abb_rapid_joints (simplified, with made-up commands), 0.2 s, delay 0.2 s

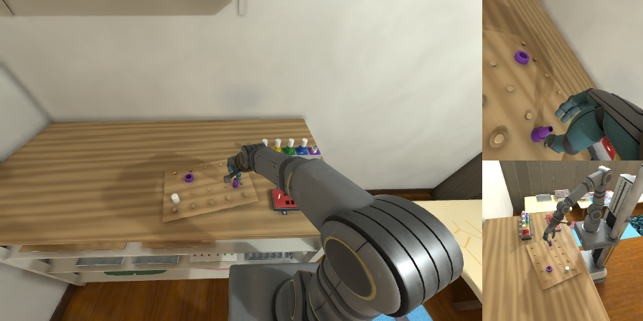R joints 11 -3 32 123 7 22 -8, 439 167 75, 0 0 -100, 92 40 0, 29, tips 13 19 104, 21 60 105, 5 60 105. Torso joints 449. Base. Camera 20 157 583, 70 -2 -72, -3 -100 0
MoveAbsJ [10.8,-2.7,31.6,123.1,7.5,22.2,-8.3], v10, fine, tool0;
g_MoveTo 29.2;
Set_thumb [12.9,18.6,104.2];
Set_index [20.5,60.3,105.4];
Set_middle [5.4,60.4,105.0];
Set_torso [449.1];
Set_base [0.0,0.0,0.0];

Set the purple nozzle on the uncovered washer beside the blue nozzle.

MoveAbsJ [10.4,1.4,32.0,125.6,2.3,16.0,-4.3], v100, fine, tool0;
Set_thumb [12.8,18.7,104.2];
Set_index [20.5,60.4,105.4];
Set_base [0.1,-0.1,0.0];
